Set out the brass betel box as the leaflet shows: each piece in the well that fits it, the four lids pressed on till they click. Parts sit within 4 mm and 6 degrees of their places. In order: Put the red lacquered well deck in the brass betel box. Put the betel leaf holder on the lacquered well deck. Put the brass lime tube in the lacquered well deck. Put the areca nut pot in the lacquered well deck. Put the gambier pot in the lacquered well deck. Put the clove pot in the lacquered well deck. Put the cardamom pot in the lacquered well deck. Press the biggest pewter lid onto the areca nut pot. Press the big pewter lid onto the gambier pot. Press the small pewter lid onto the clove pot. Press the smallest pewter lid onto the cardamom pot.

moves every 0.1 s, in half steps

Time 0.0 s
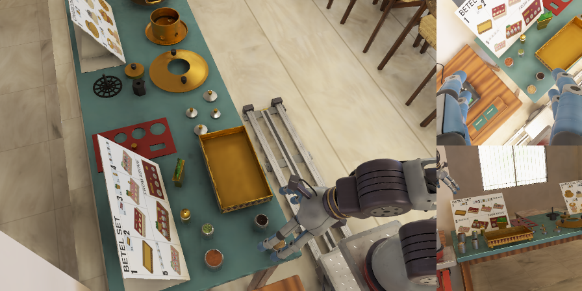C557 R544677320451587508539514591126t518426647i518574647m482574647r482426647e665593309

hold
B500499501
B500496503
B500492506
B500487508
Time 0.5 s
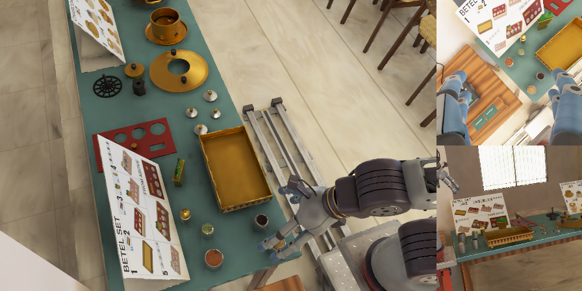C557 R544677320451587507538514592126t518426647i518574647m482574647r482426647e664593310

B500482511
B499478514
B499474518
B499470521
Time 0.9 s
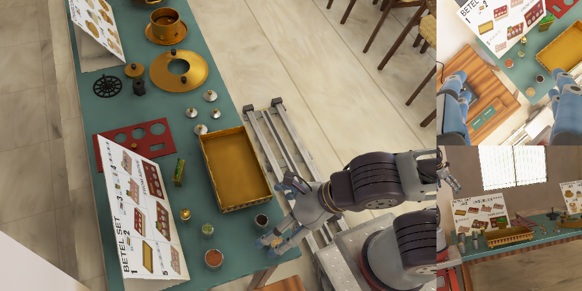C557 R542677322451587506535513593126t518426647i518574647m482574647r482426647e663593317

B498465523
B497461525
B497457528
B495453530
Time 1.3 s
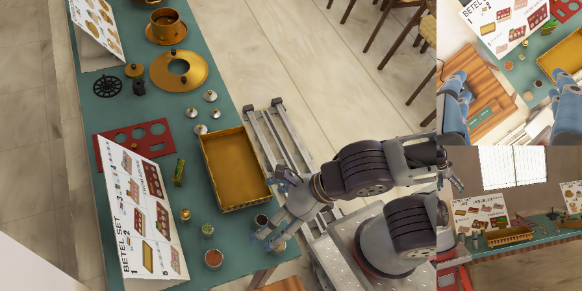C557 R538677325451587502528513595126t518426647i518574647m482574647r482426647e659593329

B493449532
B492446534
B491443537
B488440539
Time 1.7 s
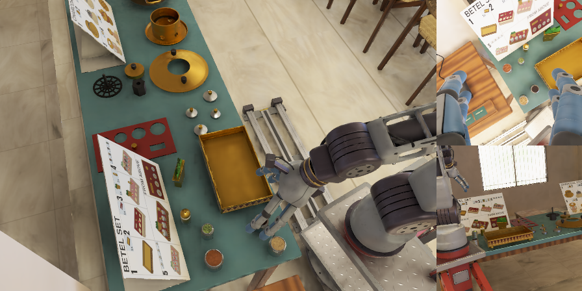C557 R535677332451587497518513597126t518426647i518574647m482574647r482426647e655593347

B485436540
B483433541
B481431543
B478431544
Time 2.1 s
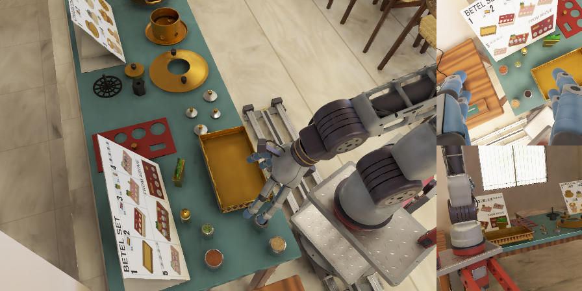C557 R532677341451587491507513599126t518426647i518574647m482574647r482426647e649593371

B475430545
B472428546
B469427547
B466428547
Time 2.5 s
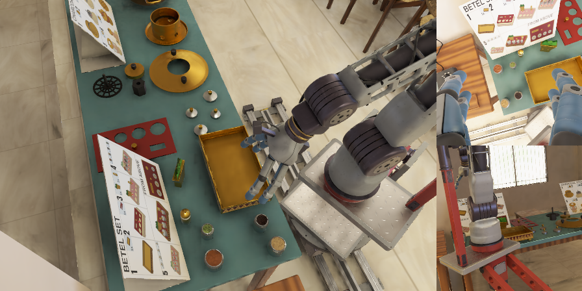C557 R531677353453587485494513599126t518426647i518574647m482574647r482426647e643593397

B464429547
B462430547
B459432547
B457434547
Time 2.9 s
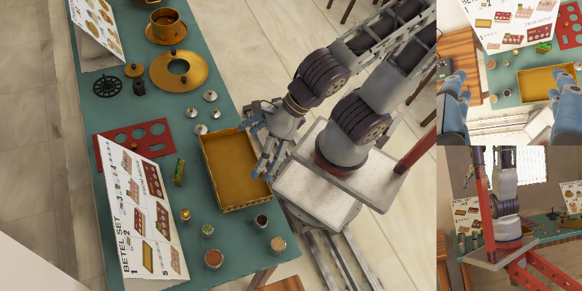C557 R532677367455587479480513597126t518426647i518574647m482574647r482426647e637593426

B456436547
B455439546
B453442545
B453445544
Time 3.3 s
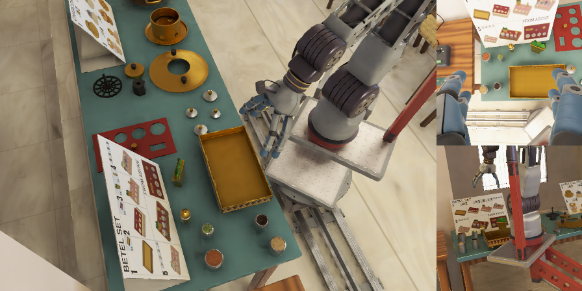C557 R536677381459587473468513594126t518426647i518574647m482574647r482426647e632593454

B453448543
B454452541
B454456539
B455460538
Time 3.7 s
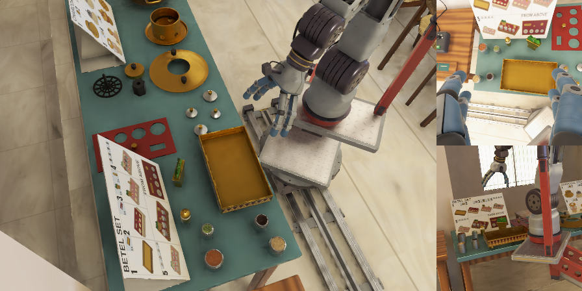C557 R540677396462587469457513589126t518426647i518574647m482574647r482426647e628593480

B457463536
B459466534
B461470532
B464473530
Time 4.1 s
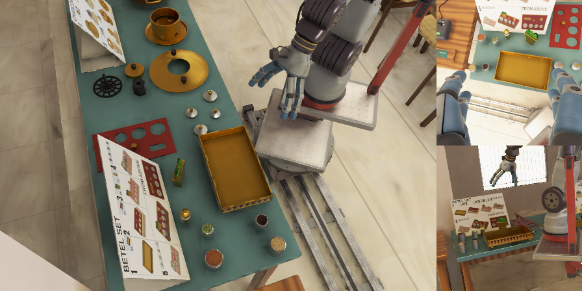C557 R546677409465587465448513584126t518426647i518574647m482574647r482426647e625593500

B467476527
B469479524
B472482522
B475485520
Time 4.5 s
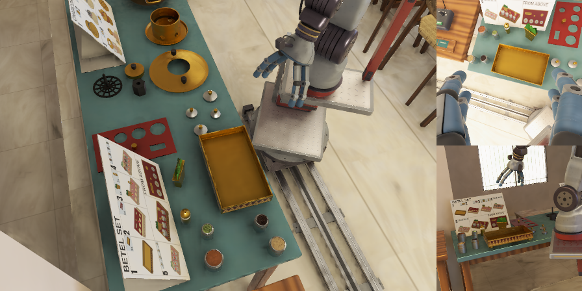C557 R550677418468587462442513580126t518426647i518574647m482574647r482426647e622593515

B479488517
B483490514
B487492511
B490494508
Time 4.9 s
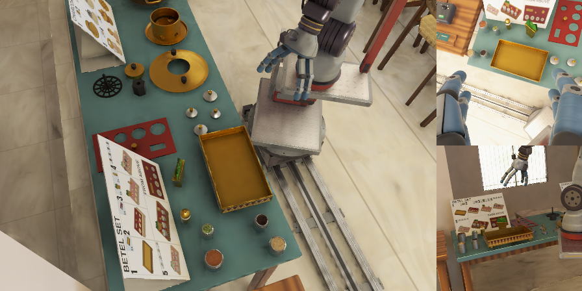C557 R554677423470587461439514578126t518426647i518574647m482574647r482426647e621593524

B493497505
hold
hold
hold
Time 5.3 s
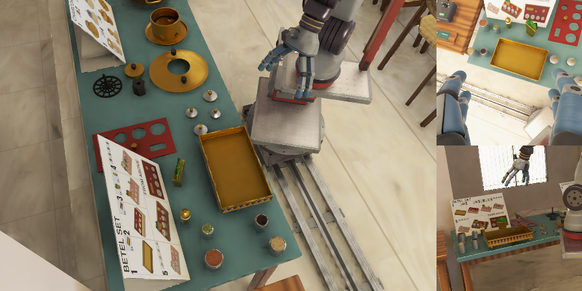C557 R554677425470587461438514577126t518426647i518574647m482574647r482426647e621593526

hold
hold
R494504491504494501500
R489510482509486503500
R481518469514478502500
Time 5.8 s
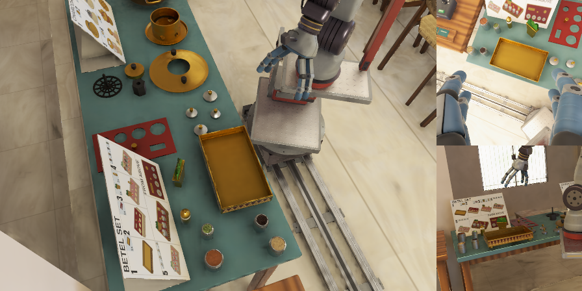C557 R553678423471588462435511575126t518426647i518574647m482574647r482426647e619592523

R477522461517472503500
R474530456519468503500
R475530458519466503500
R473534458518466501500
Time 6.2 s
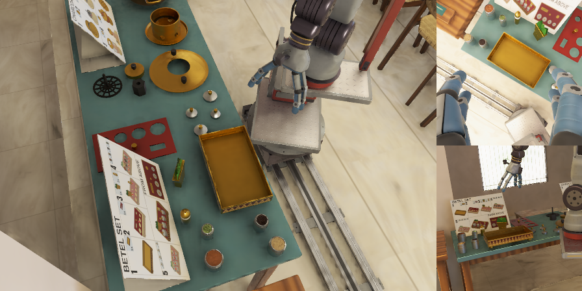C557 R549683415477592468420501560126t518426647i518574647m482574647r482426647e610589508

R473536460516468501500
R473540460514468502500
R475542459514466502500
R475544459514466500500
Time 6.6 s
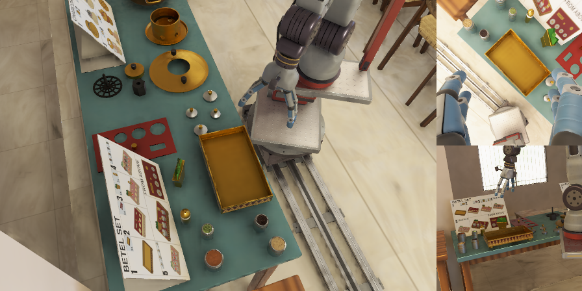C557 R544691407483595474408494539126t518426647i518574647m482574647r482426647e601589493

R475546461514466498500
R476550463514466498500
R478554463514464498500
R478556463512464498500
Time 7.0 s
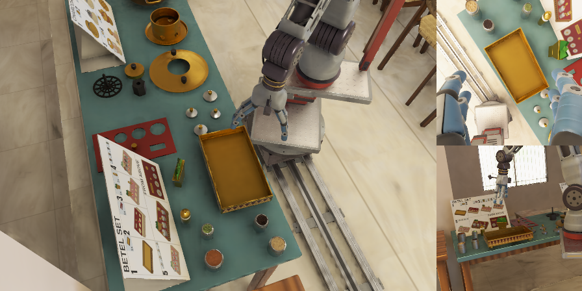C557 R539702399490598481401493514126t518426647i518574647m482574647r482426647e590592479

R478558465512466496500
R478560467510466496500
R481564469510464496500
R481566471509464494500
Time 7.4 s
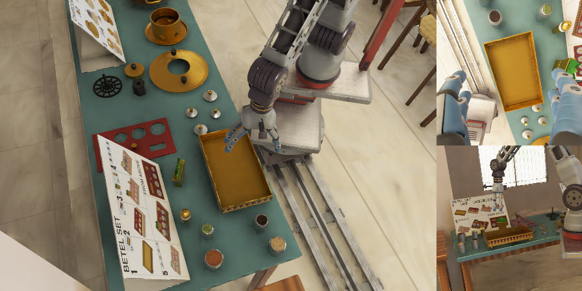C557 R535714392497599487401496488126t518426647i518574647m482574647r482426647e581598465

R484564474509468494500
R487550482505476495500
R494532487502484498500
R497516494500492498500
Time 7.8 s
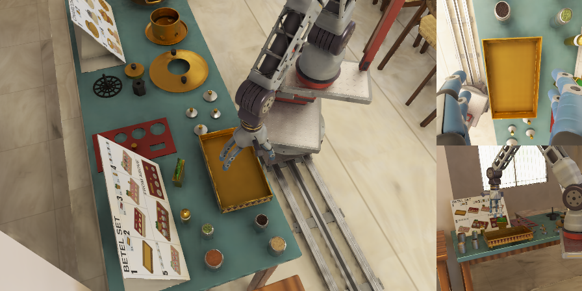C557 R533725388503600491405500470126t518426647i518574647m482574647r482426647e574604455

hold
R498500500500500500500
hold
hold
R500510498e501510496
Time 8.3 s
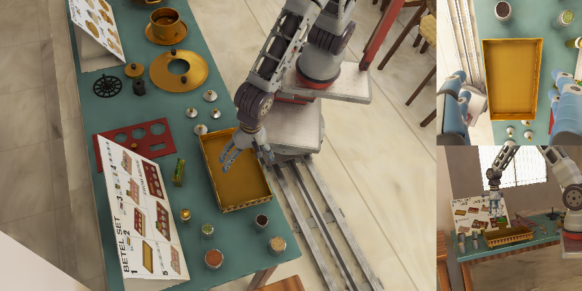C557 R532725388503600491405500469126t518426647i518574647m482574647r482426647e573605454

R499526496e501524492
R499544496e500536490
R500550500e500540490
R500552502e500540490
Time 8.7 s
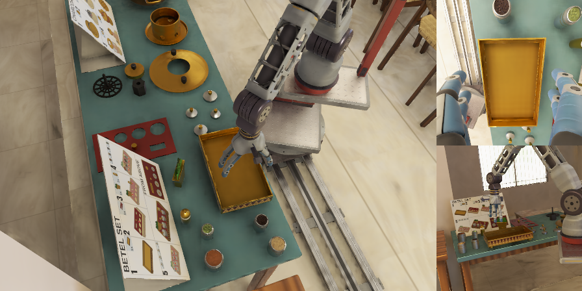C557 R532733387503600491405500469126t518426647i518574647m482574647r482426647e573611453

R500544502e501536494
R501528504e504528501
hold
hold
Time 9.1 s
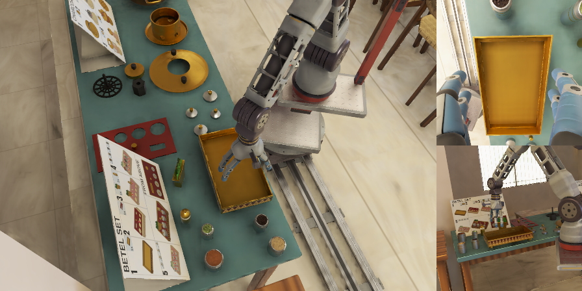C557 R532739388503600491405500469126t518426647i518574647m482574647r482426647e574617452

R500500500
hold
hold
R500488500
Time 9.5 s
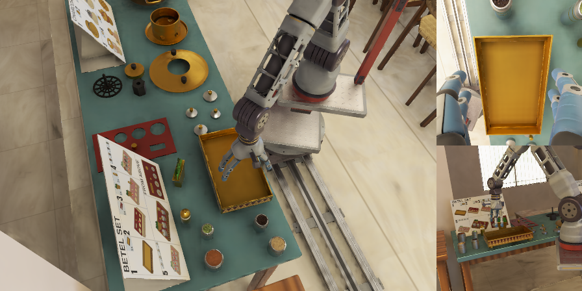C557 R532739388503600491405500469126t518426647i518574647m482574647r482426647e573617452

R494476503500496500500
R473464510500488500500
R448460519500478500500
R427460524500468500500
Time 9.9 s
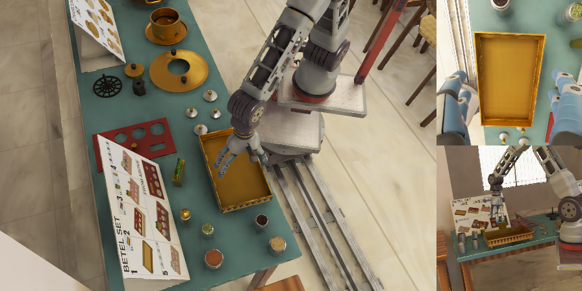C557 R527733390504600492408500461126t518426647i518574647m482574647r482426647e573615455

R418464530500462502500t500502500i500499500m500499500r500501500
R417472540502462502500t500505500i500495500m500495500r500505500
R421476551502462500500t500508500i500492500m500492500r500508500
R428486570502462500500t500510500i500490500m500490500r500510500
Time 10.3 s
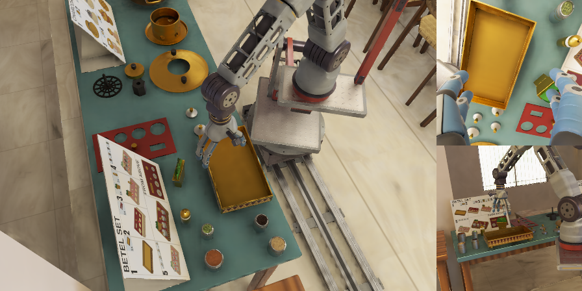C557 R513727396505600493419500441125t518430647i518570647m482570647r482430647e566617458

R436494590500462500500t500510500i500489500m500490500r500511500
R444498600500464502500t500508500i500489500m500489500r500511500
R444500602500464502500t500506500i500489500m500489500r500511500
R441500599502462502500t500505500i500489500m500489500r500511500
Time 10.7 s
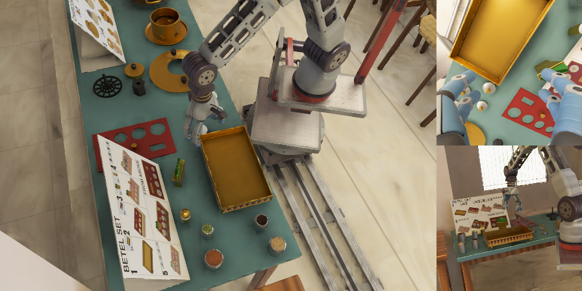C557 R498726417507600494440500420097t518442647i518556647m482556647r482444647e562616466

R436500594502462500500t500506500i500489500m500489500r500511500
R430500578502462500500t500507500i500489500m500489500r500511500
R426500565500462500500t500508500i500489500m500489500r500511500
R421502547500462502500t500508500i500489500m500489500r500511500
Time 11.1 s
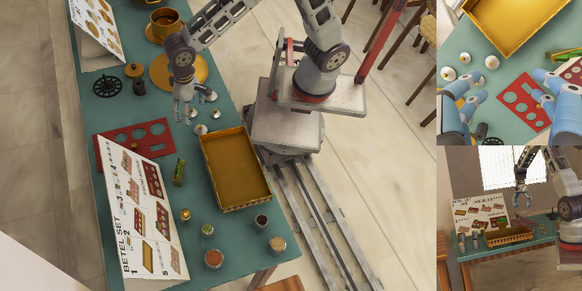C557 R484726433509600496464500407076t518450647i518543647m482543647r482457647e554618471

R416500534502462502500t500508500i500488500m500489500r500512500
R409500513502462502500t500509500i500489500m500489500r500511500
R402500496500462500500t500509500i500495500m500495500r500505500
R397500478500462500500t500509500i500496500m500496500r500504500
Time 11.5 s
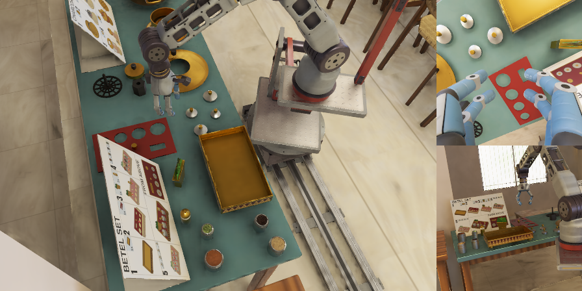C557 R466725437509600499491500400054t518461647i518531647m482531647r482469647e541627470

R395504465500462502500
R393508455500462502500t500505500
R395514452500464502500t500501499i500498499m500498499r500502499
R403536453500468502500t500505499i500493498m500492498r500507498
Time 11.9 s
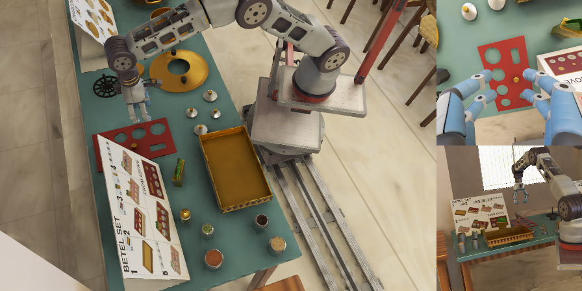C557 R444727429509600502518500402045t518468647i518529647m482530647r482471647e524647463

R414560459500472502500t500502500i500500499m500499500r500500499
R438588470500480500500t500502500i500498500m500497500r500502500
R460604480500486500500t500501500i500504501m500503501r500496501
R480602489t500501500
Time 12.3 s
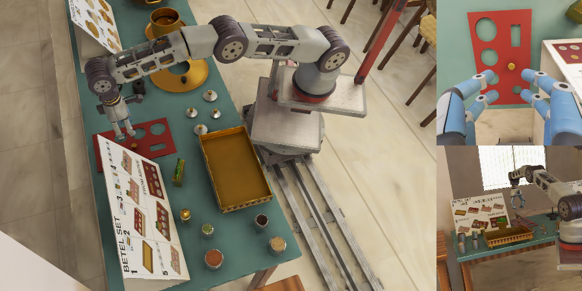C557 R431740423509600503532500405040t518470646i518527646m482526646r482473646e512673456

R491592495498498502500
R500564500i500501500r500499500
R500542500m500501500
R500520500
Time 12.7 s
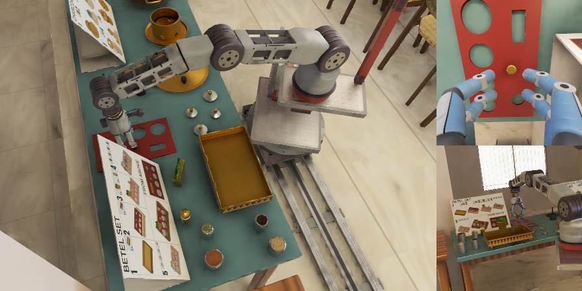C557 R430756422508600503534500406042t518471646i518529647m482528647r482471647e510678456

hold
hold
hold
R499510496t500501500i500498500m500498500r500502500
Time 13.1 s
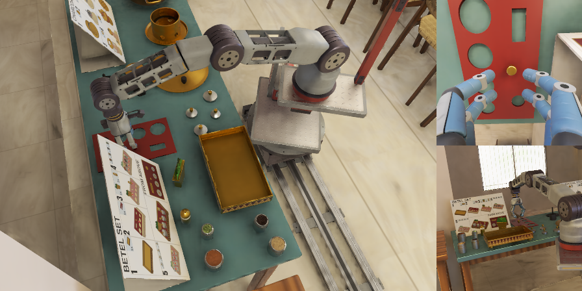C557 R430758422508600503534500406042t518471646i518529647m482529647r482471647e510678456

R497522494t500505500i500495500m500495500r500505500
R497538492
R497544494t500501500i500498500m500498500r500502500
R499542496t500507498i500490497m500489497r500510497
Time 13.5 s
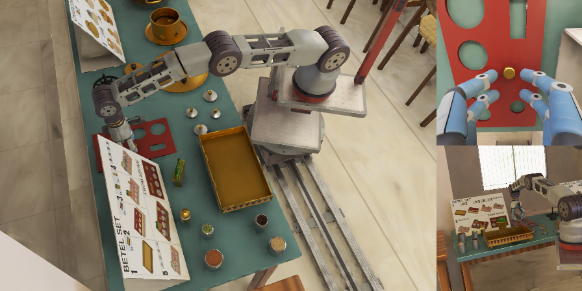C557 R429766420508600503534500406034t518475646i518525647m482524647r482475647e509683455

R500530498t500501500i500499500m500499500r500501500
R500516500t500504499i500494498m500494498r500506498
Rt500498501i500503501m500504501r500497501
hold
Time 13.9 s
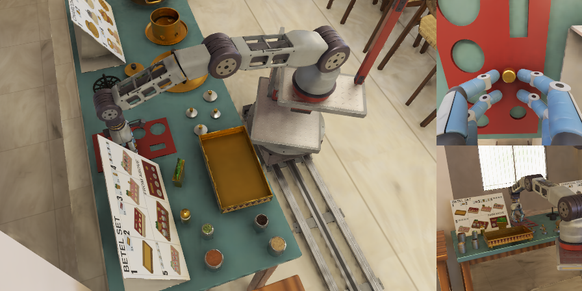C557 R429769420508600503534500406027t518478646i518521645m482521646r482479645e509685455

Rt500500501i500501501m500501501r500499501
Rt500504501i500497501m500496501r500503501
Rt500505500m500496500
Rt500505500i500496500m500495500r500504500
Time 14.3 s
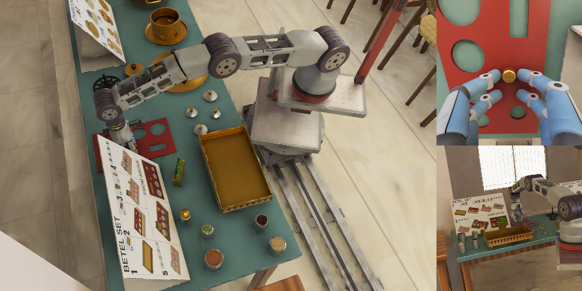C557 R429769420508600503534500406022t518481647i518519647m482519647r482481647e509684455

Rt500506500i500495500m500495500r500505500
Rt500505500i500495500m500495500r500505500
Rt500503500i500495500m500495500r500505500
Rt500500499i500500499m500495500r500505500
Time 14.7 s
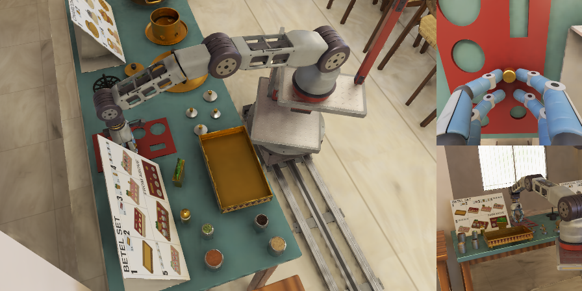C557 R429769420508600503534500406017t518484647i518517647m482514647r482486647e509684455

Ri500500499m500495500r500505500
Rm500495500r500505500
Rm500495500r500505500
Rm500495500r500505500
